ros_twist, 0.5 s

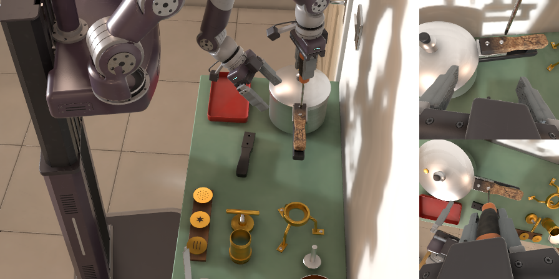R 507 -73 318, 0 -1 -100, 27 -96 1, 30. L 434 -12 177, 66 -35 -67, -47 -88 -1, 94. Base. Camera 185 -1315 1534, 4 65 -76, 100 -9 -2

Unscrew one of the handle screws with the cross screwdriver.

right_twist: {linear: {x: 0.005, y: 0.001, z: -0.007}, angular: {x: -0.01, y: -0.01, z: -2.03}}
right_gripper: {position: 0.021}
left_twist: {linear: {x: 0.000, y: 0.000, z: 0.000}, angular: {x: 0.00, y: 0.00, z: 0.00}}
left_gripper: {position: 0.094}
cmd_vel: {linear: {x: 0.000, y: 0.000}, angular: {z: 0.000}}
